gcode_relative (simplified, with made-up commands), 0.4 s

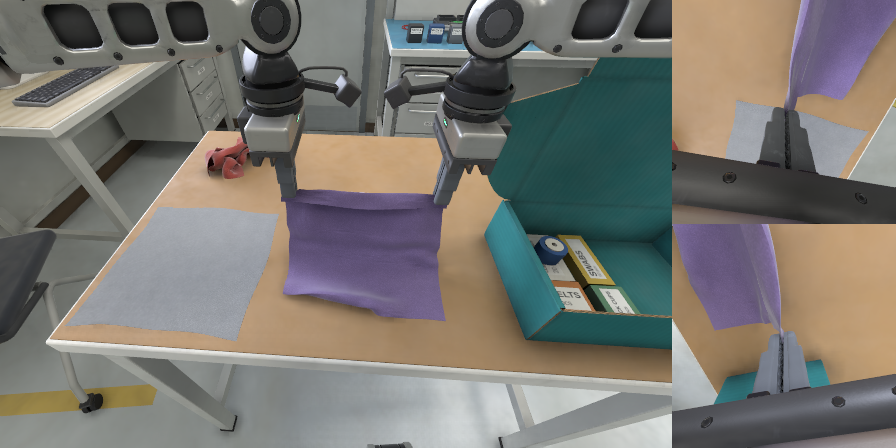R 428 -172 130, 0 0 -100, 99 -12 0, 2. L 454 48 130, 1 0 -100, -99 12 -1, 2. Base. Head -3 46. Camera 121 -4 393, 70 -3 -72, -5 -100 0

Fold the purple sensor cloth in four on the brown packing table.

T1 G91 G1 X2.9 Y2.3 Z22.3 A0.0 B0.0 C0.0 S5.4
T2 G91 G1 X3.0 Y1.7 Z22.2 A0.0 B0.0 C0.0 S4.1
